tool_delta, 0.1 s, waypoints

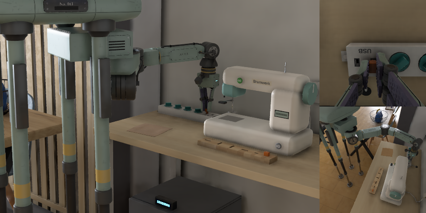R 213 523 2163, 0 100 1, -76 0 65, 11. Base. Camera 589, 0 24 97, 100 -1 0

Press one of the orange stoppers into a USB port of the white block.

R500500504500500500489 B500500500
